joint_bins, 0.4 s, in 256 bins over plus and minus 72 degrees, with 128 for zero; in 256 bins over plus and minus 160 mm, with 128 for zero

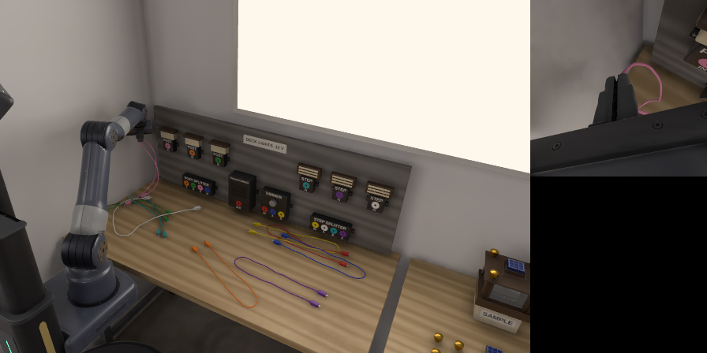R joints -24 41 50 15 56 -26, 661 314 279, 42 41 -81, 70 -71 1, 2. Torso joints 425. Base. Camera -563 -925 1037, 78 38 -49, 46 -89 4

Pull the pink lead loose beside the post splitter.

128 128 128 128 128 128 1 128 128 128 128
